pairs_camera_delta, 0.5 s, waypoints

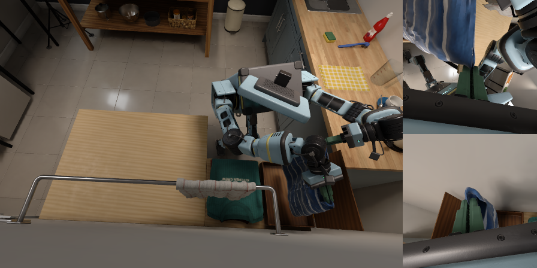R 460 234 672, 38 90 22, -93 37 9, 2. L 480 35 734, -76 29 59, -65 -40 -64, 3. Base. Camera 1131, 4 -42 -91

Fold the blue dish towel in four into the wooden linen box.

R: position x=-27 y=+17 z=+18 rotation rx=-2.9 ry=-1.2 rz=+6.8 grip=-2 | L: position x=-21 y=+12 z=+16 rotation rx=-3.0 ry=+10.4 rz=-6.2 grip=-3 | base forward=+0 left=+0 turn_left=+0.0
